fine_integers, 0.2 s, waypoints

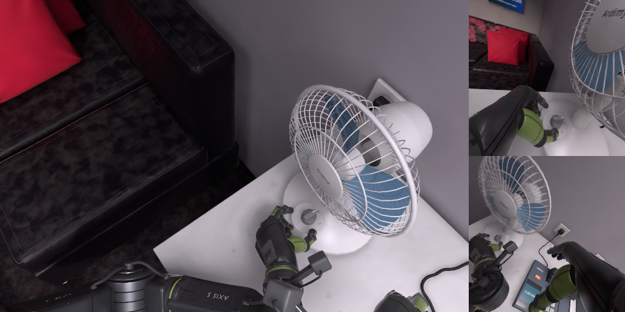R 516 -70 1145, 0 0 -100, 100 0 0, 96, tips 15 -12 123, 21 106 124, 4 106 125, -13 107 122, -28 104 102. L 612 118 937, 79 6 -61, 9 -100 1, 29, tips 15 -16 124, 15 -77 126, 6 -44 74, -10 -40 66, -21 -39 59. Camera 370 1 1667, 27 38 -88, 81 -59 0
51592,-6967,114541,-22210,-22200,27,9600,1492,-1201,12307,2112,10563,12425,394,10631,12533,-1256,10666,12164,-2816,10434,10224,61215,11761,93659,-27910,-1315,-13685,2907,1514,-1623,12449,1504,-7704,12554,607,-4357,7424,-999,-4014,6599,-2133,-3896,5947

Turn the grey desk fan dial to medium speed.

51574,-6972,114540,-22217,-22211,20,9600,1492,-1200,12307,2112,10562,12425,393,10631,12533,-1256,10666,12164,-2816,10434,10224,62798,11930,92211,-27923,-1295,-13708,2512,1514,-2023,12399,1504,-7354,12504,579,-4366,7452,-1005,-4022,6564,-2059,-3893,5955
